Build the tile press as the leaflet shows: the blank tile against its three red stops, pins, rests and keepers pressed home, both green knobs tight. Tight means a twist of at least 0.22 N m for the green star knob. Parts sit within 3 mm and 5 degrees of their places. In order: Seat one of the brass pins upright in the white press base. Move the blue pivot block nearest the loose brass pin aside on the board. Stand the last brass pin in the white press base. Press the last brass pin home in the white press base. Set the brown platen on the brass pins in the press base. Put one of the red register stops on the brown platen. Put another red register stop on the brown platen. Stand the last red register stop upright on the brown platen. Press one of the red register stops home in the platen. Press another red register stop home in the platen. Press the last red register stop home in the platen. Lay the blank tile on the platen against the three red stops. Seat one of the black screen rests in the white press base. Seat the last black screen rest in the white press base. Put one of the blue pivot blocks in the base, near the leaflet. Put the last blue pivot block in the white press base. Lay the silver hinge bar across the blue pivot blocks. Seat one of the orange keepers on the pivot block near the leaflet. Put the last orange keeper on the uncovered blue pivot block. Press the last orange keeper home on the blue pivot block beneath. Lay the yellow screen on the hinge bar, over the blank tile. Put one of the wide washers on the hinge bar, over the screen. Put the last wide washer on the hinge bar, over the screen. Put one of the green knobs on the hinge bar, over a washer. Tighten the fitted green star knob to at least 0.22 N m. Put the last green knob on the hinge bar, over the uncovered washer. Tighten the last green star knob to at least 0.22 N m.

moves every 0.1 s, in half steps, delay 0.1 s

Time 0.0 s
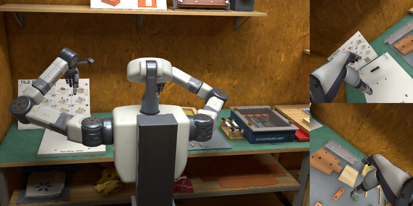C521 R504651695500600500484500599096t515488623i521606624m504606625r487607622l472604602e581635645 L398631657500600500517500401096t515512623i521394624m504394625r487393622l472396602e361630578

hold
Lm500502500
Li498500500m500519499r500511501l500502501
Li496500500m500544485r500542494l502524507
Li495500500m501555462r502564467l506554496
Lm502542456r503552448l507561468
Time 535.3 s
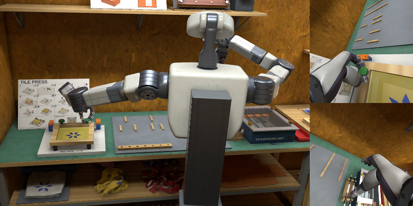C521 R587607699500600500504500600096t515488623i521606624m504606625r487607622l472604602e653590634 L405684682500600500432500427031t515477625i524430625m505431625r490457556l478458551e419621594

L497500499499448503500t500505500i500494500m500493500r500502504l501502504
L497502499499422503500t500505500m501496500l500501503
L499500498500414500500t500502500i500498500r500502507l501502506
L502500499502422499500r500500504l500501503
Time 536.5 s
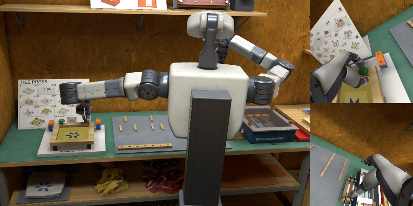C521 R587607699500600500504500600096t515488623i521606624m504606625r487607622l472604602e653590634 L406685681500600499551499414042t515482625i524424625m506424625r490459566l478460559e412610581

L499498503501380502500
L498500501501378502500
L498500501500378500500
L500502500498378501500
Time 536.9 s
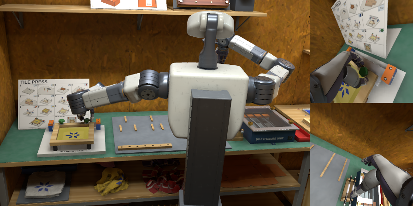C521 R587607699500600500504500600096t515488623i521606624m504606625r487607622l472604602e653590634 L405684682500600501597500475042t515482625i524424625m506424625r490460566l478460559e418623590

L503500501497380499500
L504500500497388499500t500495500i500505500m500504501
L504500500497414499500
L504502498497444499500t500495500i500505500m500505500
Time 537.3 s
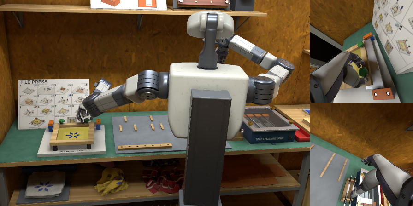C521 R587607699500600500504500600096t515488623i521606624m504606625r487607622l472604602e653590634 L405684682500600501588500548038t515480625i524427625m506426625r490460566l478460559e432633609

L502502499498472501500t500495500i500505500m500506500
Lt500495500i500505500m500506500
Lt500499500i500501500m500501500
Lt501490498i499505499m500505498r500500499
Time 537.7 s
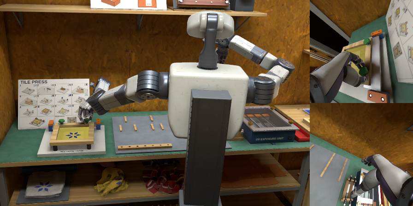C521 R587607699500600500504500600096t515488623i521606624m504606625r487607622l472604602e653590634 L405684682500600500577500564031t515477625i524431626m506431626r490460566l478460559e437633616

L502502499t502480494i498508497m500508496r500500497l501500498
Lt503470490i498514496m499514494
Lt503470489i498515495m499514494r500500497l501499497
L499500498500516500500t503470489i498516495m499516494r500500497
L499500498500538500500l500500498e470498464
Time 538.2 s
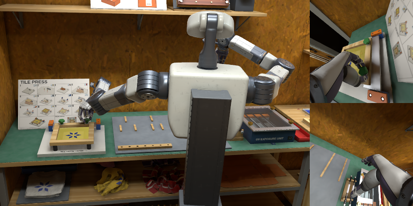C521 R587607699500600500504500600096t515488623i521606624m504606625r487607622l472604602e653590634 L406684682500600500578500563028t516475624i524432625m506431625r490460563l479460557e437633616

L499500498500554500500t502470489r500500497l500500498
L499500498500558500500l500500498
L499500498499558498500r500500497l500499498
L499500498500560500500
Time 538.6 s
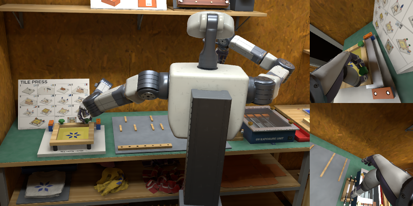C521 R588607699500600500504500600096t515488623i521606624m504606625r487607622l472604602e653590634 L406684682500600500593500538027t517475624i524432625m505432625r491460560l479460554e431633608

L499500498500560500500t500470489r499499498l500499498
L499500498500560500500
L497500499500560500500
L498500501502560499500r500499499l500500499
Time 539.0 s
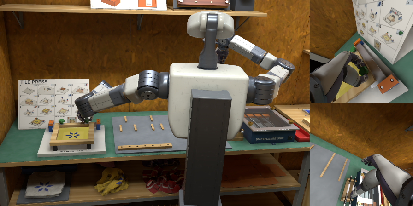C521 R588607699500600500504500600096t515488623i521606624m504606625r487607622l472604602e653590634 L406684682500600499600500499027t517475624i524432625m505432625r490459557l478459552e424630598

L500500500502560499500e464458453
L498500501500560500500
L498500501500560500500t499470489r500498499
L498500501500560500500
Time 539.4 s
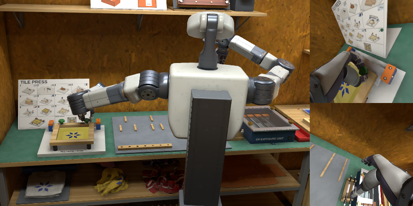C521 R587607699500600500504500600096t515488623i521606624m504606625r487607622l472604602e653591634 L405684682500600500592500461027t517475624i524432625m505432625r490458556l478458551e418623590

L500500500502550499500
L500500500502536499500
L500500500502524499500
L501500502500520500500t496470489m501513495
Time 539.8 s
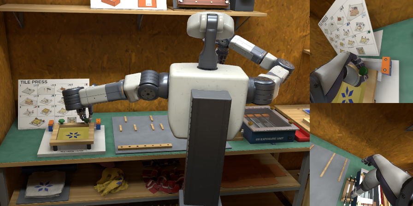C521 R587607699500600500504500600096t515488623i521606624m504606625r487607622l472604602e653591634 L405684682500600500575500433027t518475624i524432625m505433625r490457556l478458551e414616584

L501500502500520500500
L501500502500522500500
L500500500500522500500
L501500502500522500500
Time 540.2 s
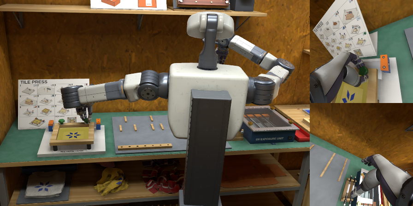C521 R587607699500600500504500600096t515488623i521606624m504606625r487607622l472604602e653591634 L405684682500600500565500424027t518475624i523432625m505433625r490457556l478458551e413614583

L500500500500500500500t494470489
hold
hold
hold
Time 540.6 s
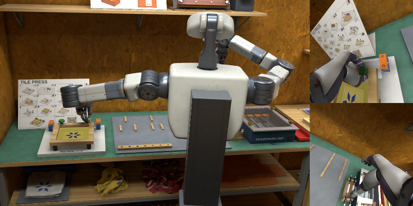C521 R587607699500600500504500600096t515488623i521606624m504606625r487607622l472604602e653591634 L405684682500600500563500422027t517475624i524432625m505432625r490457556l478458551e413613582

hold
Lt497472490i498515496
Lt497486496i499507498m501507498
L501498502t500501500i500499500m500499500
Lt500502500i500498500m500498500
L501496502t499504500i500496500m500496500
L500496500t499508500i500491500m500491500r500502502l500501502
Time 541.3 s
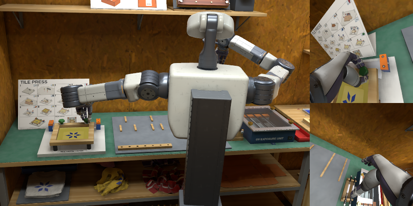C521 R587607699500600500504500600096t515488623i521606624m504606625r487607622l472604602e653591634 L405684682500600500563500422032t517477625i524430625m505431625r490457556l478458551e413614582

Lt498508500i500493500r500501504l500501503
Lt499505500i500496500m501495500r500502507l501503504
Lt499501500l501501505
Lr500500504
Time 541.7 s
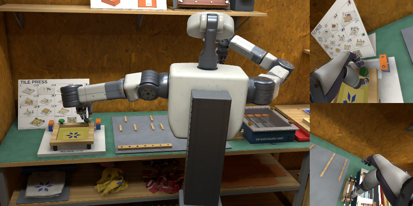C521 R587607699500600500504500600096t515488623i521606624m504606625r487607622l472604602e653591634 L405684682500600500563500422047t516485624i524422625m506422625r490459560l478460554e413613582

Lr500500502l500500503
L500498500t500499500r500500502
L500492500l500500502
L500482500r500500502
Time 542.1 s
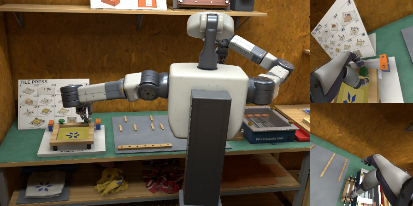C521 R587607699500600500504500600096t515488623i521606624m504606625r487607622l472604602e653591634 L405684682500600500563500422047t515484625i524422625m506422625r490459564l478461558e413613582

L504466503t500512500i500488500m500488500r500501501
L509450509
L523436517
L535430527
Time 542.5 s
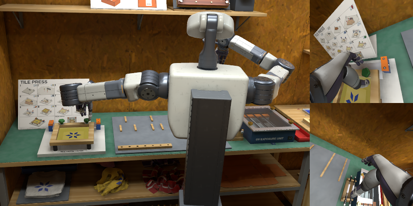C521 R587607699500600500504500600096t515488623i521606624m504606625r487607622l472604602e653591634 L406678682500600500563500422063t515492625i524413625m506414626r490460566l478461559e412611582

L546434535
L551446541
L547458538
L538470530
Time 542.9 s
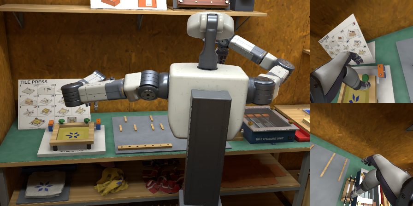C521 R587607699500600500504500600096t515488623i521606624m504606625r487607622l472604602e653591634 L414665688500600500563500422070t515496625i524411625m506411625r490460566l478461559e414613587

L523480517
hold
hold
hold
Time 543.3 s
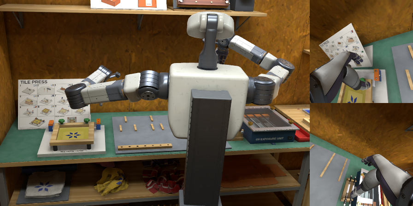C521 R587607699500600500504500600096t515488623i521606624m504606625r487607622l472604602e653590634 L419661693500600500563500422070t515496624i524411625m506411625r490460566l478461559e416617592

L500502500
hold
hold
hold
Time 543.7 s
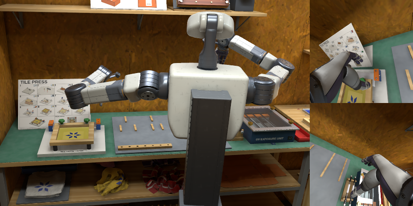C521 R587607699500600500504500600096t515488623i521606624m504606625r487607622l472604602e653591634 L419661693500600500563500422070t515496624i524411625m506411625r490460566l478461559e416617592

hold
hold
hold
hold
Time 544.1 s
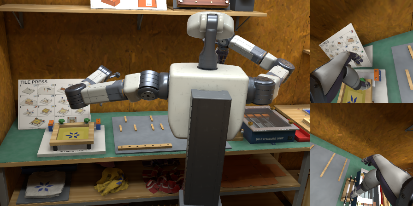C521 R587607699500600500504500600096t515488623i521606624m504606625r487607622l472604602e653591634 L419661692500600500563500422070t515496624i524411625m506411625r490460566l478461559e416617592

done
